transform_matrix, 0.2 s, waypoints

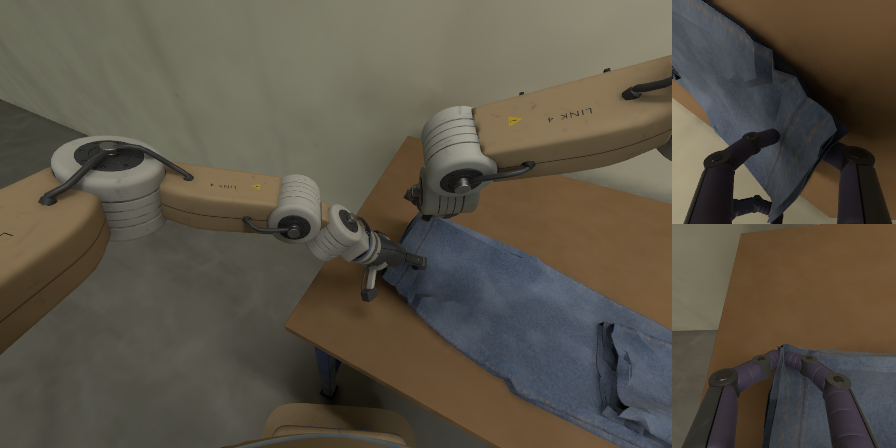R 533 -169 898, 63 -18 -76, -42 -90 -14, 0, tips 0 -10 145, 0 6 143. L 420 -132 834, 24 -66 -71, 34 74 -58, 14, tips 0 18 142, 0 -12 140. Base. Head 3 49. Camera 105 4 1319, 66 4 -75, 6 -100 0
right matrix: 0.655 -0.419 0.629 0.533 -0.402 -0.898 -0.179 -0.169 0.640 -0.135 -0.757 0.898; gripper: 0.000; thumb: 0.000 -0.010 0.145; index: 0.000 0.006 0.143
left matrix: -0.908 0.345 0.240 0.420 0.106 0.741 -0.663 -0.132 -0.406 -0.576 -0.710 0.834; gripper: 0.014; thumb: 0.000 0.018 0.142; index: 0.000 -0.012 0.140
base: 0.000 0.000 0.000
head: 0.058 0.848

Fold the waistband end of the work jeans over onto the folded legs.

right matrix: 0.655 -0.419 0.629 0.534 -0.403 -0.898 -0.178 -0.169 0.640 -0.137 -0.756 0.899; thumb: 0.000 0.020 0.125; index: 0.000 -0.033 0.114
left matrix: -0.908 0.345 0.238 0.407 0.108 0.741 -0.663 -0.122 -0.404 -0.576 -0.710 0.835; gripper: 0.036; thumb: 0.000 0.031 0.147; index: 0.000 -0.029 0.147
